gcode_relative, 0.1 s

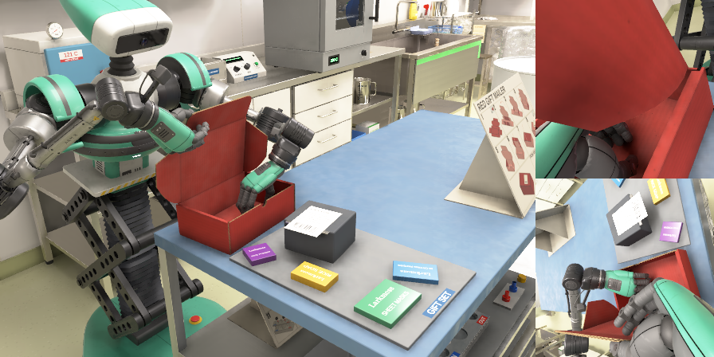R 468 -65 1119, -38 92 -11, 59 14 -80, 12, tips 14 25 125, 21 54 125, 4 51 125, -13 53 122, -25 55 110. L 498 65 866, 0 0 -100, 46 89 0, 19, tips 16 -32 123, 21 -63 124, 4 -67 124, -13 -70 121, -27 -72 109. Base. Camera 1279 -708 1424, -64 66 -39, 73 68 -3

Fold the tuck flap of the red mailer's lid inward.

T1 G91 G1 X2.4 Y0.3 Z-5.9 A-1.5 B6.9 C-0.7 S0.0
T1 M100 (thumb) 1.3 8.7 -2.7
T1 M100 (index) 0.0 -1.8 -1.4
T1 M100 (middle) 0.0 -2.2 -1.0
T2 G91 G1 X0.0 Y0.0 Z0.0 A0.0 B0.0 C0.0 S28.0
